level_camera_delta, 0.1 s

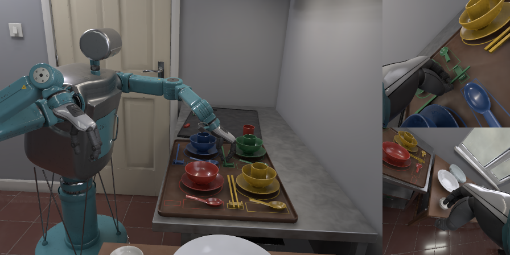R -277 351 748, 0 100 0, 87 0 -49, 48, tips 15 15 124, 21 78 126, 4 78 125. L 159 532 1126, 0 100 -3, -100 0 4, 1, tips 15 -38 124, 21 -54 125, 4 -54 125. Base. Camera 553, 1 34 94, 100 -3 0

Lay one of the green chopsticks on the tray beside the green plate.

R500500500500500500501t500500500m500500500 L500500500500500500499t500499500i501500500m500499500
